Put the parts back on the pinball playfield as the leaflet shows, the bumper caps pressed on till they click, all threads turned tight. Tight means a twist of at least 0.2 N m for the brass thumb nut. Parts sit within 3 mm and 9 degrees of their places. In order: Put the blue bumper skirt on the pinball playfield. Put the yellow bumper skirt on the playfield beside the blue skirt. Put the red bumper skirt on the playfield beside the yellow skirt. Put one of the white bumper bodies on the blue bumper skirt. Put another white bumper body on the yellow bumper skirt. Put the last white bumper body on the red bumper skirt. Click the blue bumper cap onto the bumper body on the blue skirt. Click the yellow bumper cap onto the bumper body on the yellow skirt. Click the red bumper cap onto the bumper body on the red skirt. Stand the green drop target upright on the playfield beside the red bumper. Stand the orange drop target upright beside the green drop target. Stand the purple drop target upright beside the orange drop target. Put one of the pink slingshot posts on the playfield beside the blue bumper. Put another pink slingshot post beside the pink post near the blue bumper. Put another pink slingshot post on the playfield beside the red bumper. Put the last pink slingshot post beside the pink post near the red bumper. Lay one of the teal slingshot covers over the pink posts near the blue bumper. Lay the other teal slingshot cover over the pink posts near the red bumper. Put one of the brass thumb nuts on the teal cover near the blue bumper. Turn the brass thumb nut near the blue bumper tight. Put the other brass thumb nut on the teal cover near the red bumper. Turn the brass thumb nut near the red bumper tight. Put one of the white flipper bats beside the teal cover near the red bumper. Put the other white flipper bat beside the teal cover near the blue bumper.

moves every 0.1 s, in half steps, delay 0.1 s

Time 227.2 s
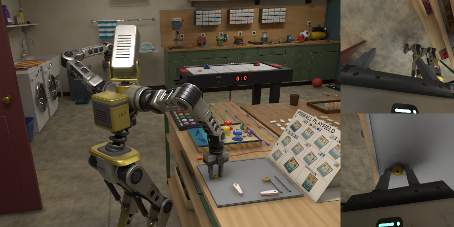C519 R550684554500600500592500540041e517575520 L397601738500600500576500435110e346558688

R500500500500500500500
hold
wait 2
R501488502500498500500
R501478504500494500500
R501470520500484500500e489496496
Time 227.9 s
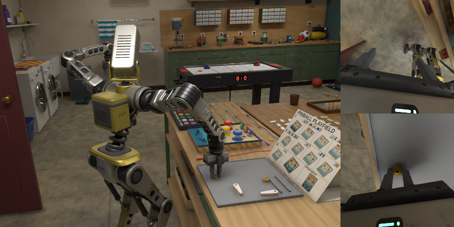C519 R550683554500600500591500540025e516574520 L397601738500600500576500435110e346558688

R504468541500474500500e499504498
R506474559500466500500
R506480569500462500500
R507482573500462500500
R506484574500464500500
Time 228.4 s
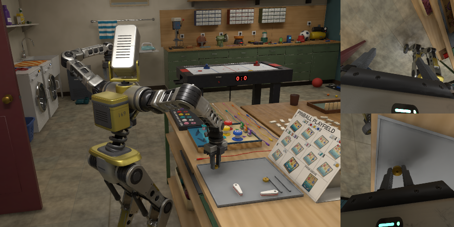C519 R551676566500600500578500562025e518575521 L396601738500600500576500435110e346558688

R506484574500464500500
R507484573500462500500
R507484573501462502500
R509484574501464502500
R509482574500464500500
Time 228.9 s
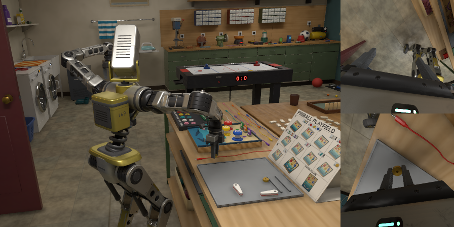C519 R553672586500600500552500585025e530584526 L396601738500600500576500435110e346558688

R507482573500462500500
R507484573500462500500
R507484573502464499500
R506484574502464499500
R506484574500462500500
